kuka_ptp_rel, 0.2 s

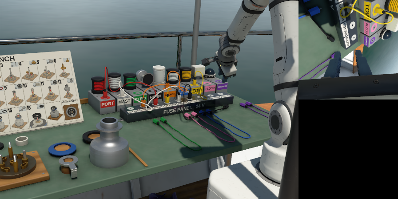R joints 16 19 118 97 -14 -16, 610 -213 1021, 54 -41 -73, 79 -6 62, 28. Torso joints 497. Camera -517 771 1429, 82 -46 -34, -48 -88 3

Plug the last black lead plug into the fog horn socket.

PTP_REL {A1 -2.49, A2 3.79, A3 -2.53, A4 1.75, A5 -8.53, A6 -13.41}
